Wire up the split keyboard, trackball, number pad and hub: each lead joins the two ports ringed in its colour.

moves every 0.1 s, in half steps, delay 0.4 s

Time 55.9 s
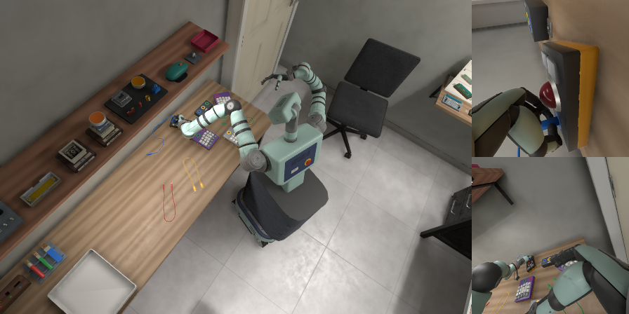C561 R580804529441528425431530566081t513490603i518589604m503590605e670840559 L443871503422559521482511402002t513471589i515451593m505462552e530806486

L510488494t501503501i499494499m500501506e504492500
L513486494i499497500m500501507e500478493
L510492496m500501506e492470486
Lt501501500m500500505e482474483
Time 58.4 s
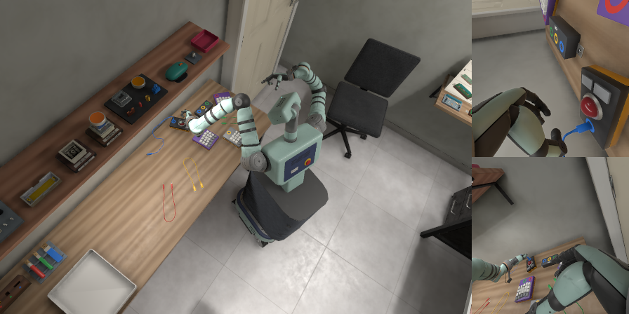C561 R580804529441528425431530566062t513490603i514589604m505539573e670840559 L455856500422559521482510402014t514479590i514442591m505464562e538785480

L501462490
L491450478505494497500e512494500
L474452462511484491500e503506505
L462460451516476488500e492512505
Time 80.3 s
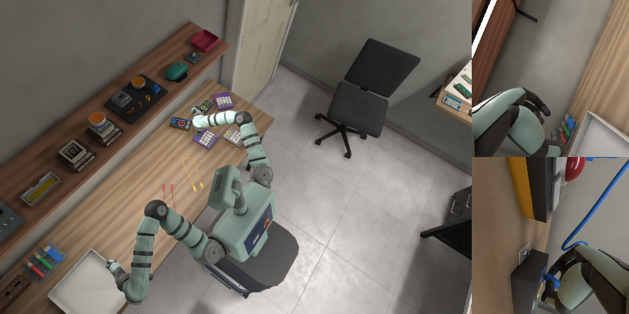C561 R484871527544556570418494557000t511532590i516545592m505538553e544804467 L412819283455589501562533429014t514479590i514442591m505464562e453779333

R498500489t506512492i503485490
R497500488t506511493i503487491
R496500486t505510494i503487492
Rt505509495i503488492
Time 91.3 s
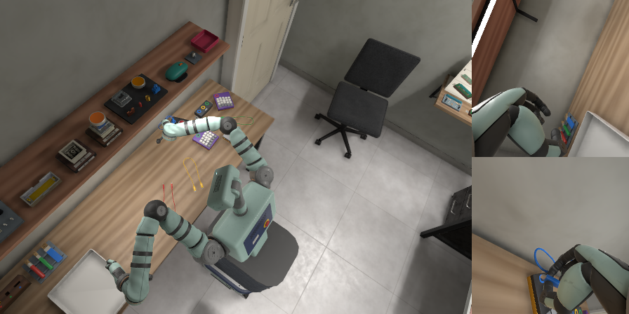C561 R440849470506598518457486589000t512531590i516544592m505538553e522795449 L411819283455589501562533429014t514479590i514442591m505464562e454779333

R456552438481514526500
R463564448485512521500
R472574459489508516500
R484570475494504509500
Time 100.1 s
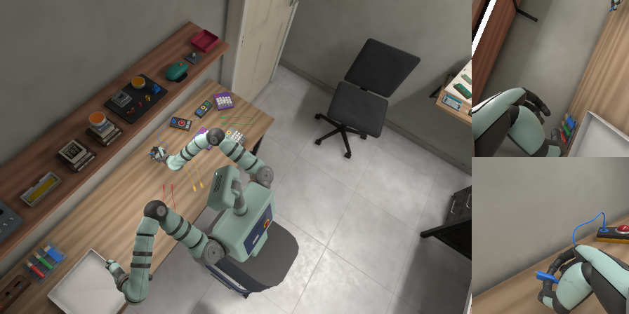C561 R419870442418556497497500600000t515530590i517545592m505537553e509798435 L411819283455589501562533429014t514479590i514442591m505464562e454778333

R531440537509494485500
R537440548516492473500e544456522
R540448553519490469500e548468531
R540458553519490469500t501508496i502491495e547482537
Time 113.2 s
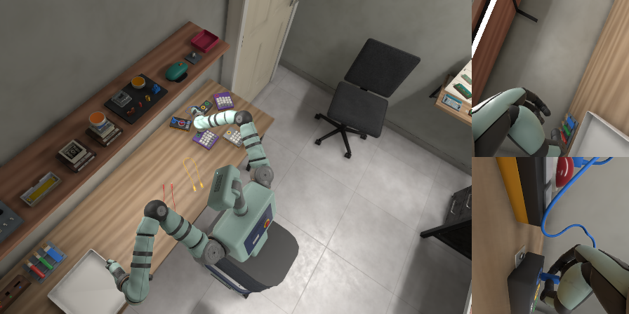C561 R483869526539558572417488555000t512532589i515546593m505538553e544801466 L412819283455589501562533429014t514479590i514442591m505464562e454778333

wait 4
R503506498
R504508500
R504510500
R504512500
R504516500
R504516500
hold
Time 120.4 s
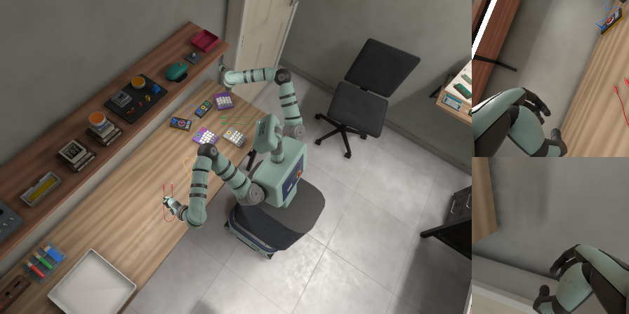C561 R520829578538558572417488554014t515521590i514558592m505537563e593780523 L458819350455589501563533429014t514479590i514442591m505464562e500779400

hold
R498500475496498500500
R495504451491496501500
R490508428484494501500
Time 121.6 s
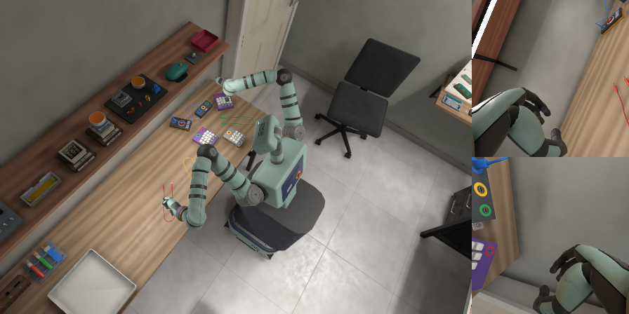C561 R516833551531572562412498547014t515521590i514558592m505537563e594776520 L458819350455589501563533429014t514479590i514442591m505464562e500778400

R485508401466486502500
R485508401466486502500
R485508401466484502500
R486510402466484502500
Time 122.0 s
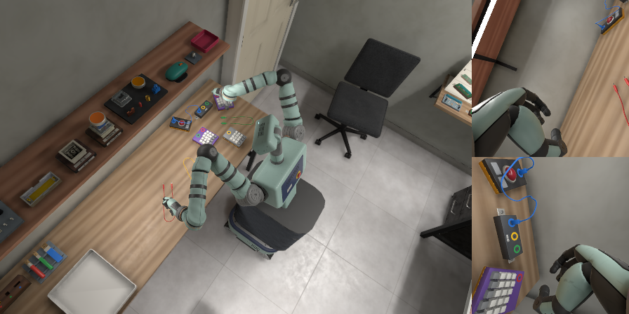C561 R512836529526584547408506539014t515521590i514558592m505537563e592775518 L458819350455589501563533429014t514479590i514442591m505464562e500778400

R486510402464486503500
R486510402463486502500
R485512405465484501500
R485512408466484502500
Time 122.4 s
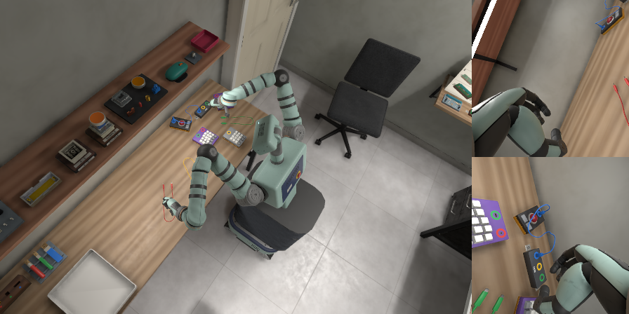C561 R508839506520594528404513526014t515521590i514558592m505537563e589777518 L458819350455589501563533429014t514479590i514442591m505464562e500778400

R486514410464486503500
R486516410463486502500
R486518410463486502500
R486518410464486503500
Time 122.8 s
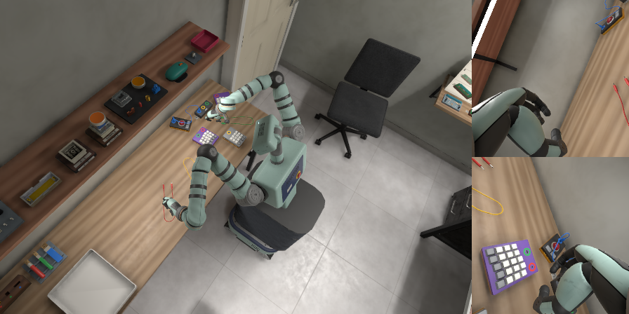C561 R505842484518598506402517511014t515521590i514558592m505537563e583782519 L458819350455589501563533429014t514479590i514442591m505464562e500778400

R485520412466484502500
R485524412466484502500e455556493
R486526414464486503500e456558490
R486530414464486503500
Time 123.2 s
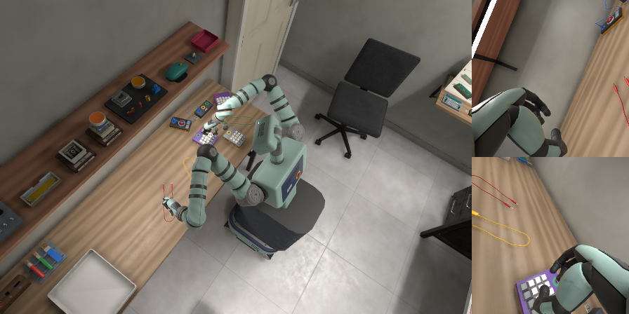C561 R501846464517597483402517496014t515521590i514558592m505537563e575789519 L458819350455589501563533429014t514479590i514442591m505464562e500778400

R486536417464486503500
R486544417464486503500
R487550419466486502500
R488558425469488503500
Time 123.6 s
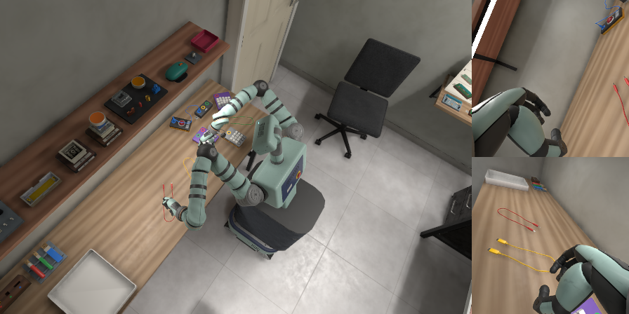C561 R498851444520590462403513481014t515521590i514558592m505537563e565800517 L458819350455589501563533429014t514479590i514442591m505464562e500778400

R490562435473490503500
R494552457
R498534478494500501500
R502516492
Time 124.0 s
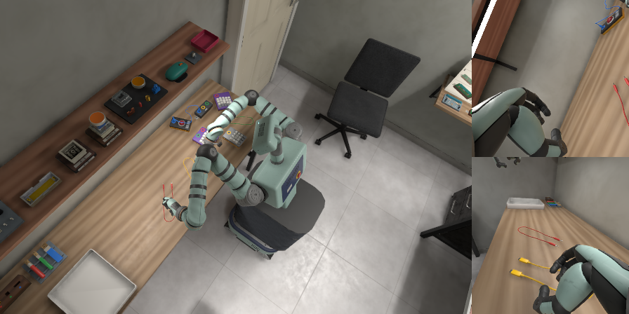C561 R495860425524578443406505467014t515521590i514558592m505537563e556818512 L458819350455589501563533429014t514479590i514442591m505464562e500778400

hold
hold
hold
hold
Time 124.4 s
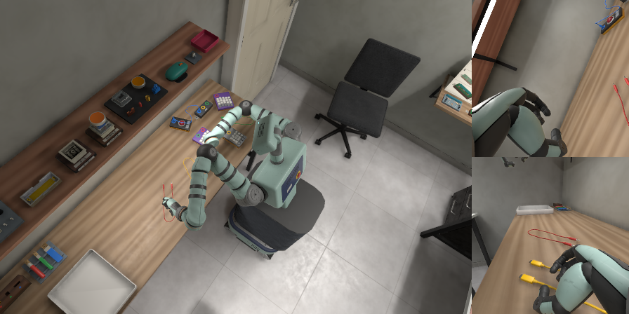C561 R493871414527571435407500463014t515521590i514558592m505537563e551832507 L458819350455589501563533429014t514479590i514442591m505464562e500778400

hold
hold
R504496502
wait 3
R504502488t500501500i500499500m500500499
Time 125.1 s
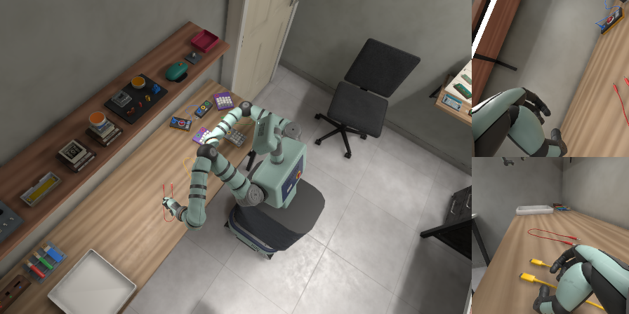C561 R493872414526571434407500463014t515521590i514558592m505537563e551833507 L458819350455589501563533429014t514479590i514442591m505464562e500778400

R506508475t500504499i501496499m500500498
R506512468t500501500i500499500m500500499
R505516464t500504499i501496499m500500499
R505518466500502500500t500500501i499500500m500500501
R505520471
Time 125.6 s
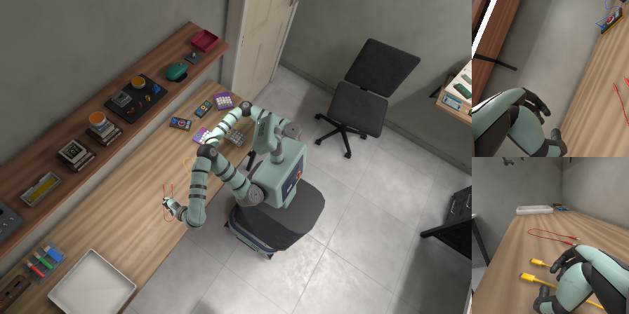C561 R493873413526571434407500463014t515521590i514558592m505537563e551833506 L458819350455589501563533429014t514479590i514442591m505464562e500778400

R506518480
R505514490t500499500i500501500
R503508498
R503504501t500503499i500497500
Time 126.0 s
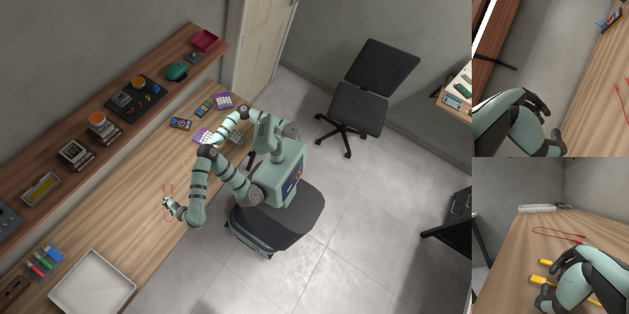C561 R494877406526571434407500463009t515524590i515555591m505537562e548834501 L458819350455589501563533429014t514479590i514442591m505464562e500778400

Rt499505500i500496501
hold
Ri500496500
Ri500495500
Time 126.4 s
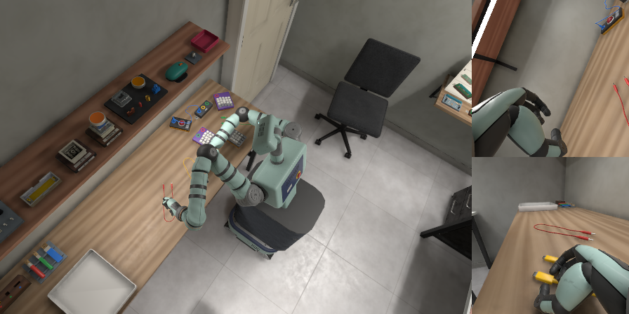C561 R494880403526571434407500463011t515523591i515556591m505537562e548836499 L458819350455589501563533429014t514479590i514442591m505464562e500778400

R506502501499500498500
Rt499502500i500498500
Rt499499500
Rt500502498i501496498m500500499
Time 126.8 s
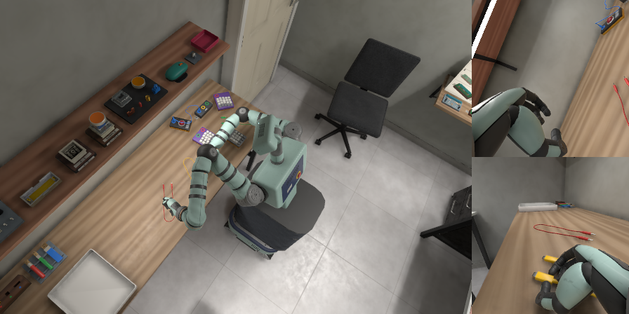C561 R494880403526571434407500464005t515527590i515553591m505537562e547836499 L458819350455589501563533429014t514479590i514442591m505464562e500778400

R503496501t500505497i501493497m500500497
R503488501t500506497i501492497
R503476501498502501500i501494498m500500497
R506468501t500503499i501496499m500500497
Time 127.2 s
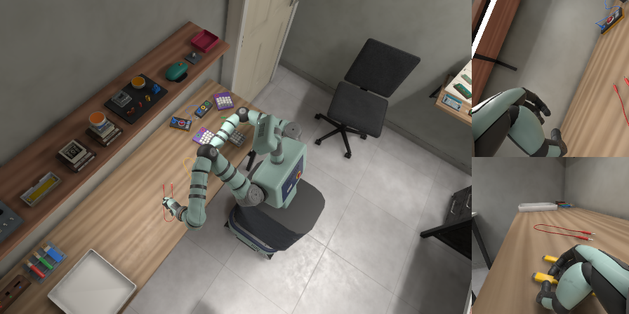C561 R494880403526570434407500464003t515528591i515551591m505537562e548836499 L458819350455589501563533429014t514479590i514442591m505464562e500778400

R506460499t500502499i501497499
R504456500m500500497
R503470501
Rt500503499i500496499
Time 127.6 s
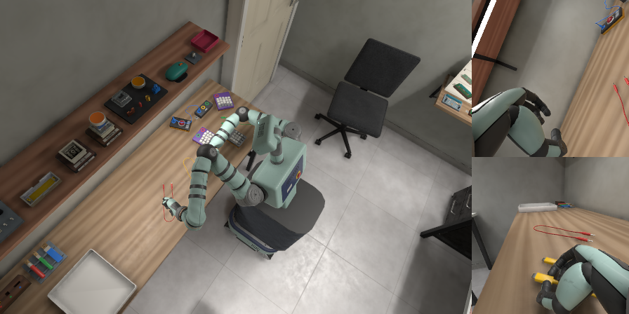C561 R494878403526570433407500464002t515528590i515549591m505537559e548835499 L458819350455589501563533429014t514479590i514442591m505464562e500778400

hold
hold
R504474500t501506498i501495497m500501499
R504448500t501508497i502493496
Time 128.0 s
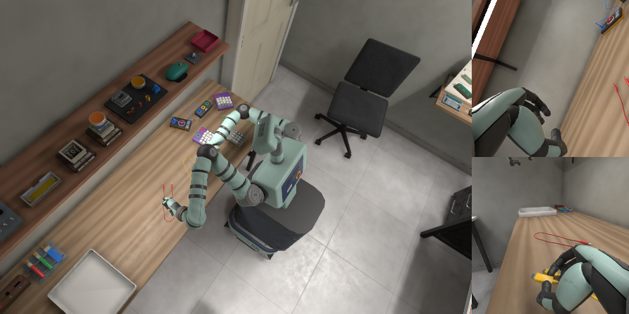C561 R494871403525570433407500464003t515527590i516549592m505537556e548830500 L458819350455589501563533429014t514479590i514442591m505464562e500778400

R504424500m500501498
R502404499t501509497i501492496
R502394499e503444498
R504396500t501509496i501491495m500500499e505444497
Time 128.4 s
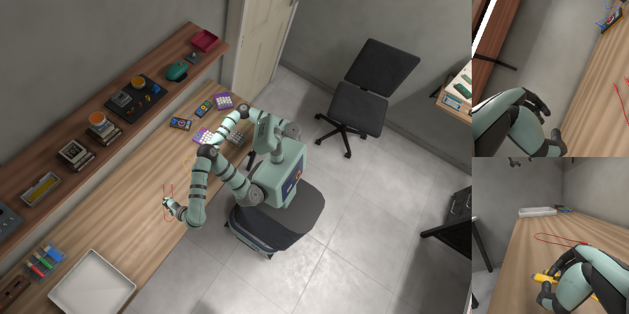C561 R494869403525570433407500464003t515527590i515548592m505537555e548829500 L458819350455589501563533429014t514479590i514442591m505464562e500778400

R503400501t501511495i502489494
R503404501t501513493i502488492
R504428500t501514492i502487491
R504454500t502516491i503485490
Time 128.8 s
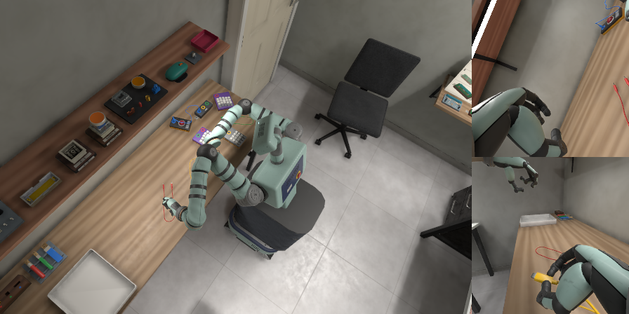C561 R494850403525570433407500464003t515528591i515549592m505538553e548818500 L458819350455589501563533429014t514479590i514442591m505464562e500778400

R503478501t502514492i501486491
Rt501510495i500490494m500500499
R503496501t501508496i502492495
hold
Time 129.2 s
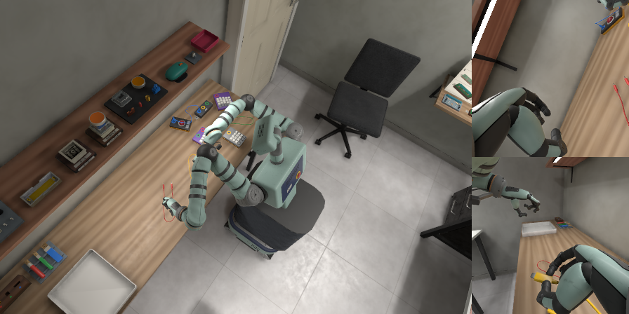C561 R494831403525570433407500464002t515528591i518548592m505538553e550808499 L458819350455589501563533429014t514479590i514442591m505464562e500778400

hold
hold
R503498501
hold
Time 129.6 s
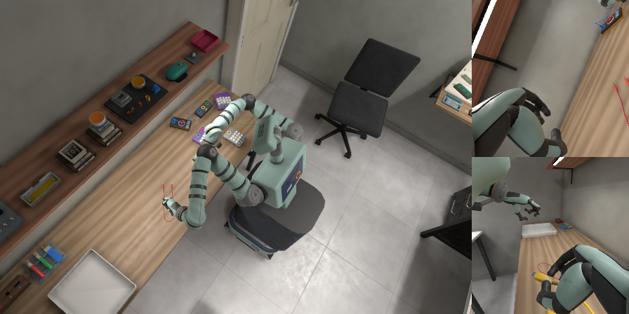C561 R494828403525570433407500464003t515528591i515549592m505538552e550806499 L458819350455589501563533429014t514479590i514442591m505464562e500779400

hold
hold
hold
hold
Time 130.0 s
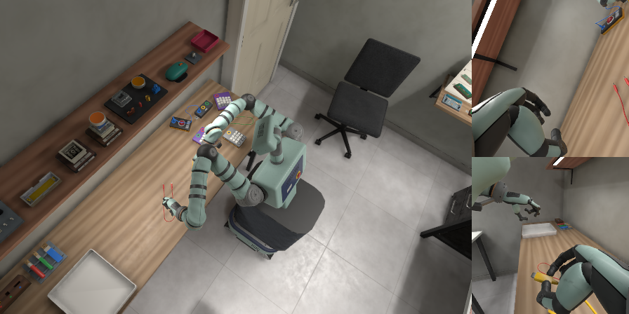C561 R494828403525570433407500464003t515528591i516549592m505538552e550806499 L458819350455589501563533429014t514479590i514442591m505464562e500778400

hold
hold
R502498499
hold
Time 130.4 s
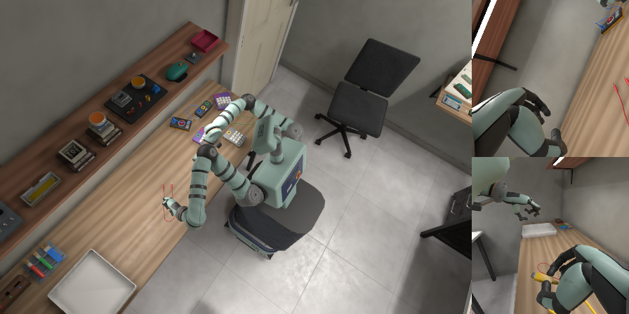C561 R494828403525570433407500464003t515528591i516549592m505538552e550807499 L458819350455589501563533429014t514479590i514442591m505464562e500779400

hold
hold
hold
hold
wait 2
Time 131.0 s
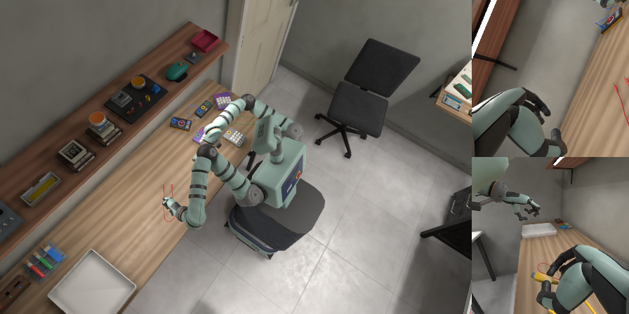C561 R493829403525570433407500464003t515528591i516549592m505538552e550807498 L458819350455589501563533429014t514479590i514442591m505464562e500779400

R503496501
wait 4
R502496503
R502496522504502507500
R503494546508506514500
R504492571512508523500
R505490587517508527500
R506488588521508529500t502509495i501491495m500500501
R505488587522508531500t502511494i501490494
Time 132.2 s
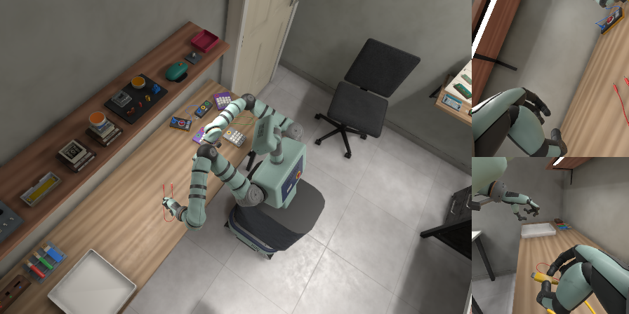C561 R493828405524571434406498465003t515528591i516549592m505538552e551806500 L458819350455589501563533429014t514479590i514442591m505464562e500779400

R505490584523508528500t502513493i501488493
R506490581523506528500t502514492i502487492
R505490579524504527500t501516491i502486491
R505490579526504526500t501515492e550482530
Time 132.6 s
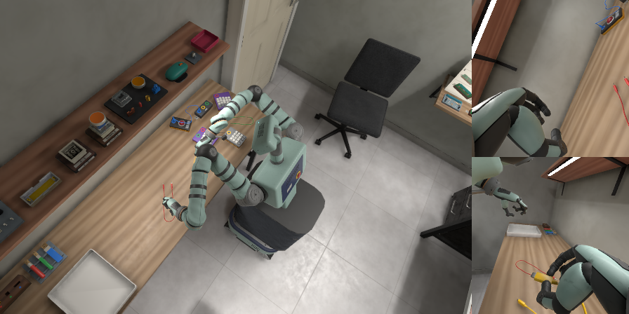C561 R493827422504581442406484470003t515528591i516549592m505538552e560801512 L458819350455589501563533429014t514479590i514442591m505464562e500778400

R507490578528504525500t501511495i502491495m500500499
R506492577528504525500t500509495i501493496
R504494578529502524500
R504494578531500523500i501492496
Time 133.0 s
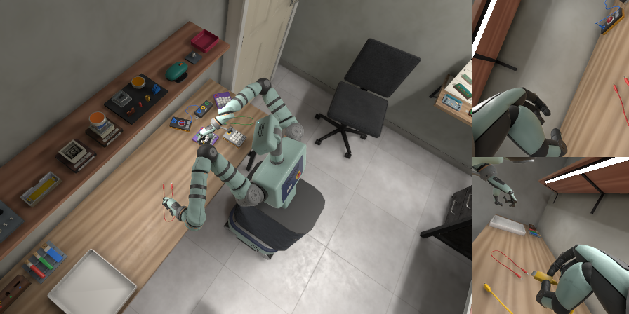C561 R492826441483589457410468470003t516528591i515548592m505538553e572797521 L458819350455589501563533429014t514479590i514442591m505464562e500779400

R504496578530500521500m500500501
R502498579532498520500
R503498581533498519500
R503500581532498518500
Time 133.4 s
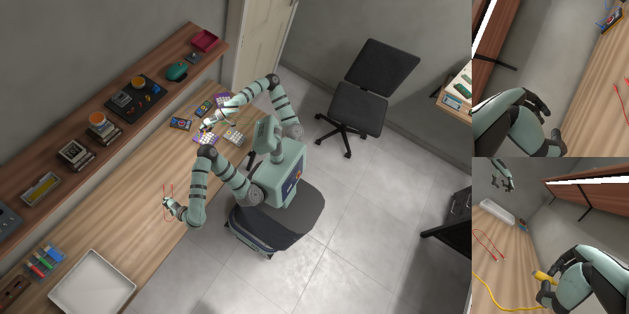C561 R492825459464590476417458464003t516528591i515549592m505538552e583794527 L458819350455589501563533429014t514479590i514442591m505464562e500779400

R502504579533496515500e531496509
R501508577535494514500e532456487
R499510574534492512500e525412456
R500510571531494509500i501491495e509394431
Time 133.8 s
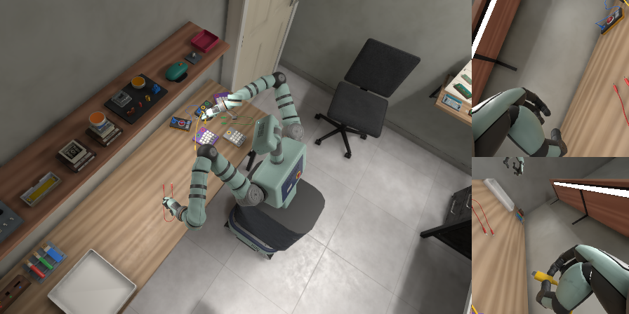C561 R492825478450587497424455453003t516528591i516549592m505538553e592795532 L458819350455589501563533429014t514479590i514442591m505464562e500779400

R499512578532494506500t501511494i502489494e494408426
R502520586534492505500t501512493i502488493e485456457
R500534590535490504500t501514492i502487492e483502496
R496550592534490502500t502516491i499486490e479530520
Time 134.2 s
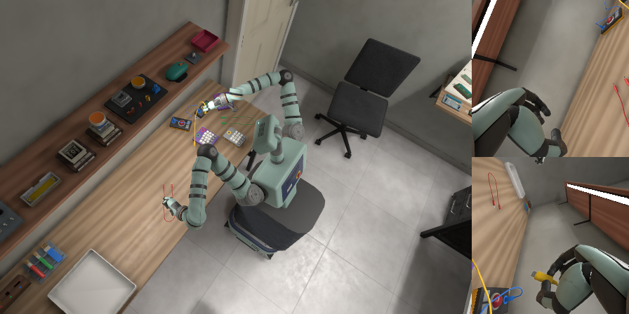C561 R491827496440579515432460438003t516528591i516549592m505538553e600785529 L458819350455589501563533429014t514479590i514442591m505464562e500778400

R494562584529490501500t502514493i501487492e476550534
R492574571522492498500t502516491i503485491e477566543
R491584550513496499500t502517489i504484489e478582547
R491588534e482590547
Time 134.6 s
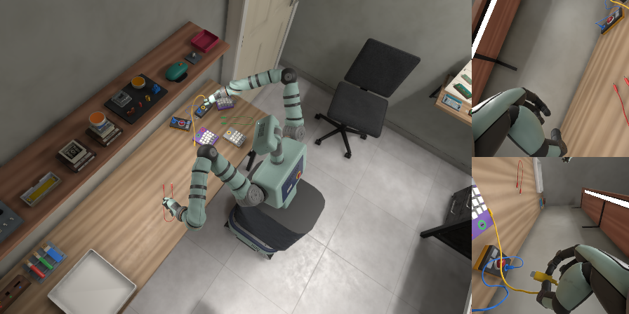C561 R490831514435570529439474425002t515528590i517549592m505538553e599775520 L458819350455589501563533429014t514479590i514442591m505464562e500779400

R493576519e483582537
R497550507e488556522
R500526500t501515491i503486491e490534511
R501504497t500511494i502490494m500500499
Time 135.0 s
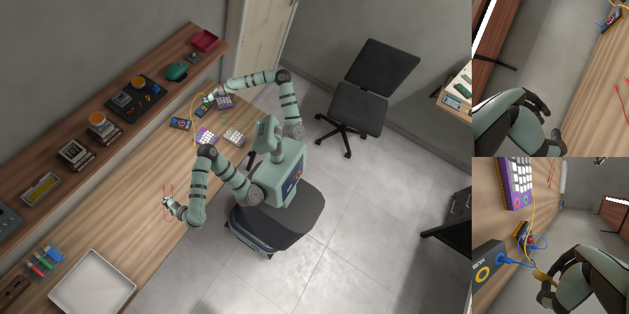C561 R488848530433565537444488418002t515528591i515549592m505538553e595788529 L458819350455589501563533429014t514479590i514442591m505464562e500778400

Rt500508496i501492496
hold
hold
hold
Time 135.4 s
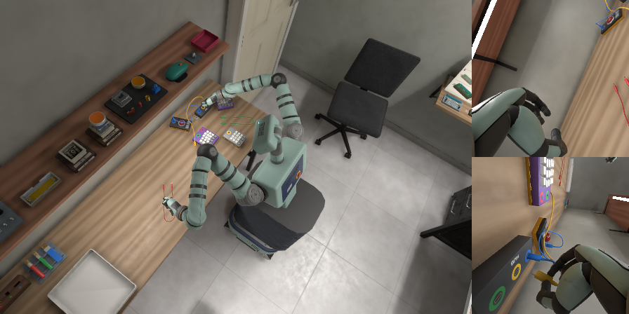C561 R486860533433565537443488418002t516528591i515549592m505538553e594800535 L458819350455589501563533429014t514479590i514442591m505464562e500778400

R501498497
hold
R502496496
hold
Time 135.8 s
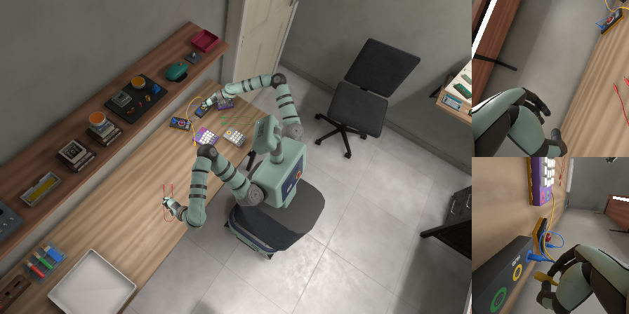C561 R486861533433565537443488419003t515528591i515549592m505538552e594801535 L458819350455589501563533429014t514479590i514442591m505464562e500779400

hold
R502498499503500501500
R500504500508496502500
R503508501515494505500
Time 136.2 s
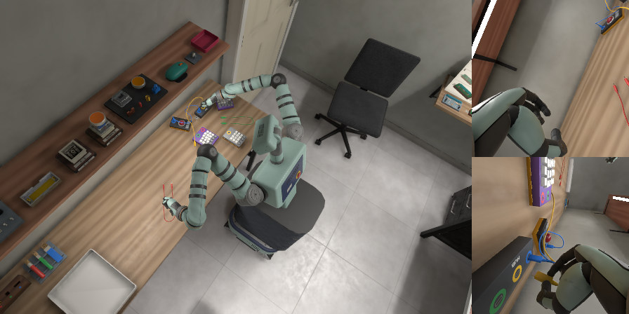C561 R486861533433565537443488418003t515528591i515549592m505538552e594801535 L458819350455589501563533429014t514479590i514442591m505464562e500779400

R503510501519492507500
R503512501520490509500
R503514498514492508500
R503512498507496503500
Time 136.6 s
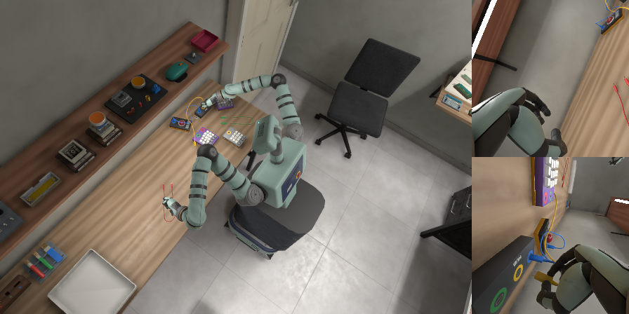C561 R486862533432562538445491417003t515528591i515549592m505538552e594802535 L458819350455589501563533429014t514479590i514442591m505464562e500779400

R502506499503500501500
hold
hold
hold
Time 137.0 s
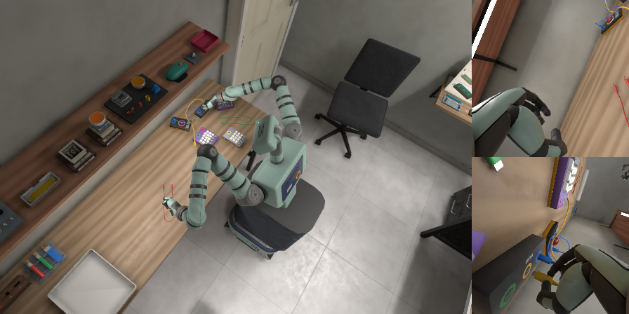C561 R486865533426554541450498413003t515528591i515549592m505538552e596808538 L458819350455589501563533429014t514479590i514442591m505464562e500779400

hold
R502500499
R503502498501500502500
R503502498
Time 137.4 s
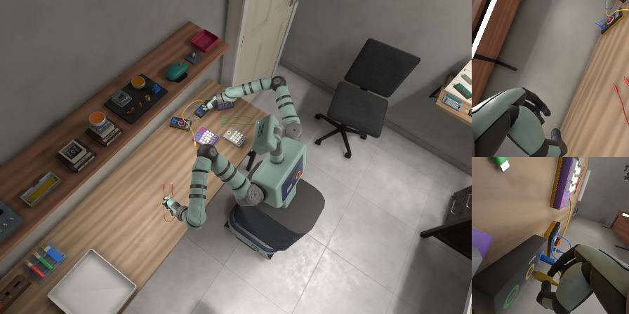C561 R486865533426553542450499413003t515528591i515549592m505538552e596809538 L458819350455589501563533429014t514479590i514442591m505464562e500779400

R502502499
R502502499
hold
Rt501510495i502490494m500500501
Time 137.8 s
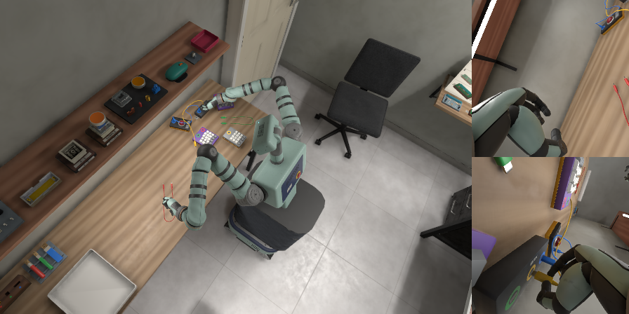C561 R486866533426553542450499413003t515528591i515549592m505538552e596810539 L458819350455589501563533429014t514479590i514442591m505464562e500779400

Rt501509496i502491495
Rt501511494i502489493
R503502501t502514492i503486491
R502506503t502516491i503484489
